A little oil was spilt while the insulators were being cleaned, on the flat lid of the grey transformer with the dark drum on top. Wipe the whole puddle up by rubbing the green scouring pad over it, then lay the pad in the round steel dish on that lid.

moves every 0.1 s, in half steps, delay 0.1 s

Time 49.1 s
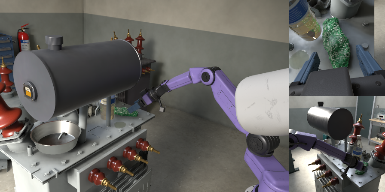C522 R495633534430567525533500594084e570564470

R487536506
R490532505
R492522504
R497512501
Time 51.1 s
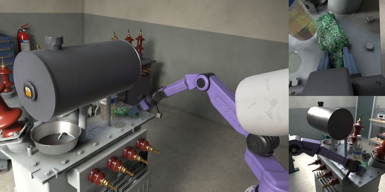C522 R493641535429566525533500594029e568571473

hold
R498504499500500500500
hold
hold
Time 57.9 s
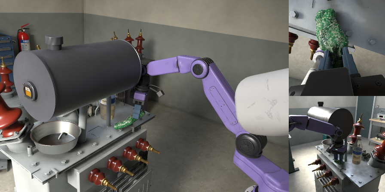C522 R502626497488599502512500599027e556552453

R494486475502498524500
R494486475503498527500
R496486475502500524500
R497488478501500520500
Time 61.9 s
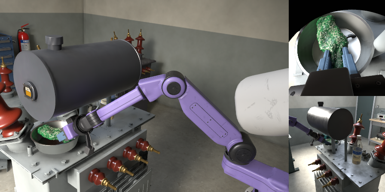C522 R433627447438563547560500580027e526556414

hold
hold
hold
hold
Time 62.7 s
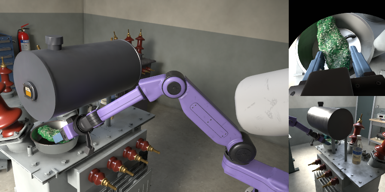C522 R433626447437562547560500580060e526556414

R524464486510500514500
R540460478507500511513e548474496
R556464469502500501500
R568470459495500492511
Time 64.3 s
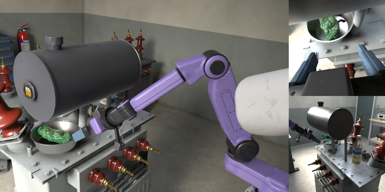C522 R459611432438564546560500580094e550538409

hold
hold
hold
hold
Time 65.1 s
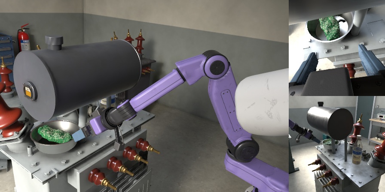C522 R459611432438564546560500580094e550538409

hold
hold
hold
hold
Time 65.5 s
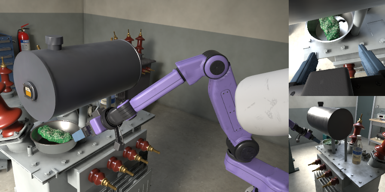C522 R459611432438564546560500580094e550538409

done
